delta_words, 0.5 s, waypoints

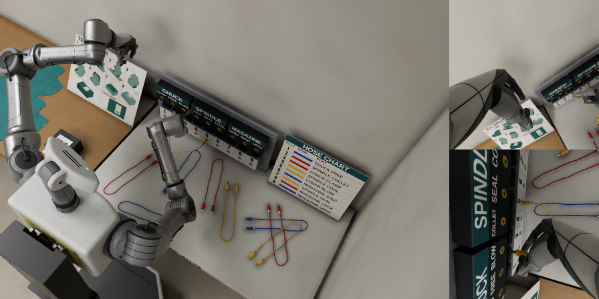R -94 1518 1133, -28 37 88, 40 88 -24, 2, tips 17 37 122, 19 62 123, 7 48 67, -11 47 60. L -275 1189 1152, 0 100 0, -52 0 -85, 11, tips 16 -31 122, 18 -70 124, 7 -47 80, -10 -44 72. Base. Camera 1715, 7 84 54, 100 -8 0

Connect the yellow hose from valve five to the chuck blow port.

R right 4 up 3 away 8 tipaway 0 close 1t501514494i502487493m500500500r500499500 L right 0 tipaway 0 close 1t500500500i500500500m500500500r500501499 B500500500
